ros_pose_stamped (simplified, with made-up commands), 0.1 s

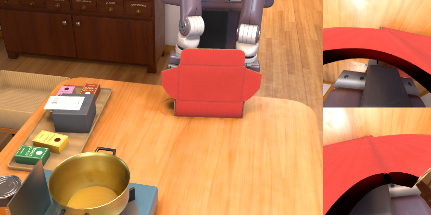R 463 -113 77, 1 -18 -98, 6 -98 18, 0. L 445 103 52, 1 -1 -100, 6 -100 1, 8. Base. Camera 1646 -14 789, -82 -11 -56, -13 99 -1
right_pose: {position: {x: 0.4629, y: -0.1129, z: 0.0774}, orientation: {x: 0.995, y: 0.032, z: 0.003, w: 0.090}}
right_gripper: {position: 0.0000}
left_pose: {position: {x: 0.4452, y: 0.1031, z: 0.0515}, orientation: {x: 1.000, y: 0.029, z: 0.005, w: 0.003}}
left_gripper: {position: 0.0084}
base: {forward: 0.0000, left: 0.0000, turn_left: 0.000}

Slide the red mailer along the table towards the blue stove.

right_pose: {position: {x: 0.4624, y: -0.1151, z: 0.0905}, orientation: {x: 0.996, y: 0.032, z: 0.002, w: 0.086}}
right_gripper: {position: 0.0200}
left_pose: {position: {x: 0.4456, y: 0.1030, z: 0.0504}, orientation: {x: 1.000, y: 0.029, z: 0.003, w: 0.002}}
left_gripper: {position: 0.0000}
base: {forward: -0.0001, left: 0.0000, turn_left: 0.000}
